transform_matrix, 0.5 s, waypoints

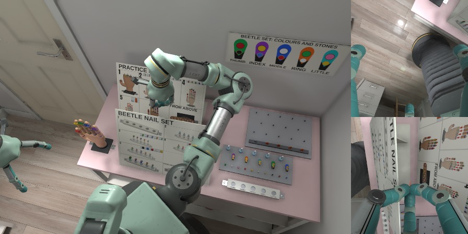R 339 -376 330, 14 4 -99, 5 -100 -4, 0, tips 0 -8 147, 7 4 147, -5 4 146. L 442 98 397, 0 0 -100, 0 -100 0, 142, tips 0 82 147, 71 -41 147, -71 -41 147. Base. Camera -131 -108 1149, 41 -28 -87, -68 -73 -8
right matrix: 0.989 0.049 0.142 0.339 0.043 -0.998 0.044 -0.376 0.144 -0.037 -0.989 0.330; gripper: 0.000; thumb: 0.000 -0.008 0.147; index: 0.007 0.004 0.147; middle: -0.005 0.004 0.146
left matrix: 1.000 0.001 -0.002 0.442 0.001 -1.000 0.003 0.098 -0.002 -0.003 -1.000 0.397; gripper: 0.142; thumb: 0.000 0.082 0.147; index: 0.071 -0.041 0.147; middle: -0.071 -0.041 0.147
base: 0.000 0.000 0.000

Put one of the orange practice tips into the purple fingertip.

right matrix: 0.987 0.055 0.148 0.437 0.052 -0.998 0.025 -0.240 0.150 -0.017 -0.989 0.347; thumb: 0.000 -0.001 0.144; index: 0.000 -0.002 0.142; middle: 0.002 0.000 0.142
left matrix: 1.000 0.001 -0.002 0.442 0.001 -1.000 0.002 0.099 -0.002 -0.002 -1.000 0.397
